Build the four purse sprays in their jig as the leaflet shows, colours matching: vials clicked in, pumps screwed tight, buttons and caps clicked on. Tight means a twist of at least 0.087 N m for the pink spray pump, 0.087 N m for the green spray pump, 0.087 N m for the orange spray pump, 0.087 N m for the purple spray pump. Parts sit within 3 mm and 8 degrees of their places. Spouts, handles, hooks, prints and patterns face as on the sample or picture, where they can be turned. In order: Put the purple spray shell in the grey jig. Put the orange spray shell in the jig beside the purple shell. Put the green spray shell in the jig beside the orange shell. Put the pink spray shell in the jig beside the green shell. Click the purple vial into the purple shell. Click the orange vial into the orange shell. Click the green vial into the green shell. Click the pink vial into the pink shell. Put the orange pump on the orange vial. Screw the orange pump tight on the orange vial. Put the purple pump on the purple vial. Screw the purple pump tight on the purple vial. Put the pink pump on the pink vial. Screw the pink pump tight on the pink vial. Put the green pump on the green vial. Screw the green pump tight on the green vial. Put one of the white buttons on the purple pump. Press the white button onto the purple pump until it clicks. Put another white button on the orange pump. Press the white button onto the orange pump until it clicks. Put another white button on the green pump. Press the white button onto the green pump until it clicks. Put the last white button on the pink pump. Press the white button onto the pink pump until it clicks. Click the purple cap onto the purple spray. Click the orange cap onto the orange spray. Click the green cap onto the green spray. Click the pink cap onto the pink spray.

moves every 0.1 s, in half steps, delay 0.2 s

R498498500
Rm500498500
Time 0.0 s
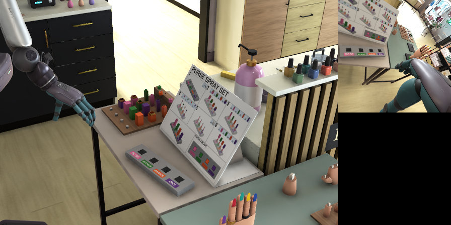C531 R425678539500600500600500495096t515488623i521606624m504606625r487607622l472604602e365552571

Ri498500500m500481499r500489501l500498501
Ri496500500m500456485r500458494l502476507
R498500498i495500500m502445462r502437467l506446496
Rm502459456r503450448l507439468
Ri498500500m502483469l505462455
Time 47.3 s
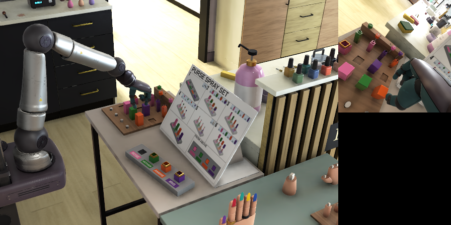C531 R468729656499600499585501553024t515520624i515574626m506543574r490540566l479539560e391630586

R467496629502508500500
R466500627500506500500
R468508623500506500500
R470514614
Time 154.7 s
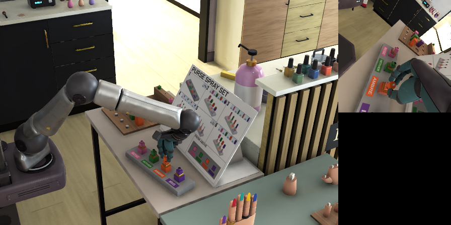C531 R498736568500600500449500586014t515532625i524561626m506561625r490540566l478539559e434651540

Rt502515495i498492497m500495498r500500497l501501497
R498498500500502500500t502515494i498490496m500494497r500500497
R498500500500506500500t502516494l501500498
R498500500500514500500r500500497l500500498
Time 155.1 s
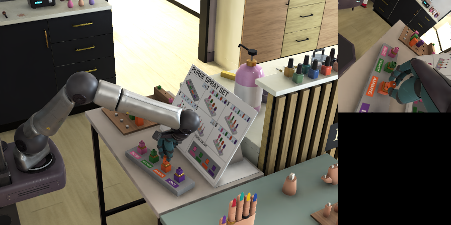C531 R498736568500600500449500586010t515535624i524561625m506559625r490540563l479539557e434651540

R498500498500532500500
R498500498500556500500r500501497l500500498
R498500498500586500500
R496498499500610500500r500501498l500501498
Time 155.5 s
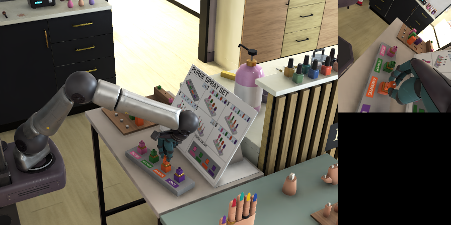C531 R498736568500600500456500590010t515534624i524560625m506559624r490540560l479540554e433650540

R496498499500624500500
R495498497500630498500t503518494i498490497r499501499
R495500497500632498500t503520492i497488496m500493497r499501499l500501499
R495500497500632498500t503523490i497487495m500491496
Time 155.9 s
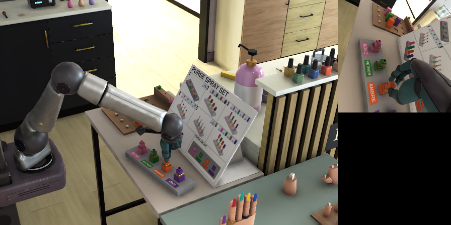C531 R498736568499600499509501600010t515534624i524560625m506559624r490541557l479540552e422642541

R494500499500626498500t504524490i497486495r500501499
R494498499500620498500
R496498499500604498500t503523491
R498498500500586498500
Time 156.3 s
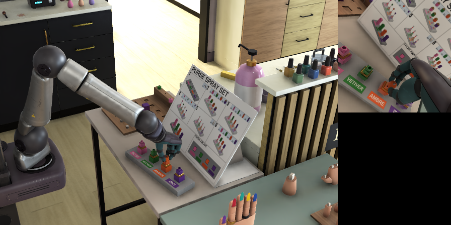C531 R497736568499600500575501567009t515535623i524560625m506559624r490542556l478541551e408633550

R498498500500572498500
R498498500500566498500
R498498502500564498500e489498578
R498498502500564500500t502516494i498489496m500494497
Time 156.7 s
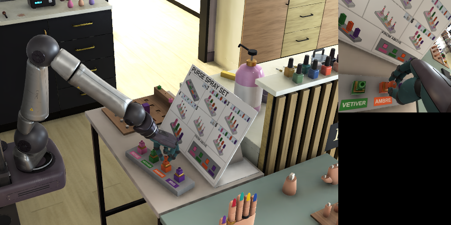C531 R497736568499600500598501519009t515535624i524561625m506559624r490543556l478541551e402630562

R498498502500564500500t503517493i498488495m500493497e496508580
R498498500500564500500t503520492i498486495m500492496
R500500500498570498500t503523491i497486495m500491496e501518586
R500498500498586498500
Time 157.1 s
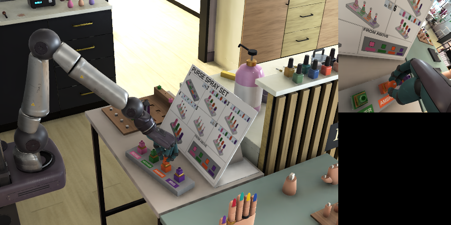C531 R497736568499600501599501483010t515535624i524560625m506559624r490543556l478541551e400630575

R500498500498602498500
R500498500498618498500
R500496502498628498500e548564615
R498498502500632500500
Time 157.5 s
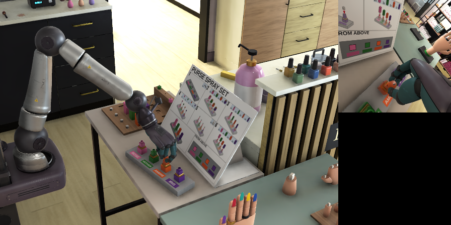C531 R497736568499600501581501441010t515535624i524561625m506559624r490543556l478541551e401634590

R498498502500634500500
R498500502500632500500
R500500502500628500500
R500502502500612502500
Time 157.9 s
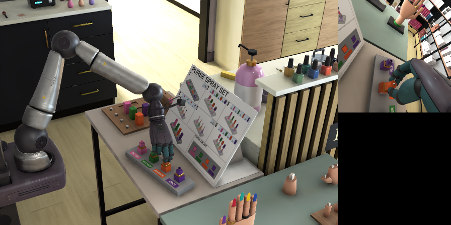C531 R497736568500600500521500402010t515535624i524561625m506559624r490543556l478541551e410645607

R500502500502590502500
R498500500502556502500
R498500500502528502500
Rt503515495i498488496m499494498
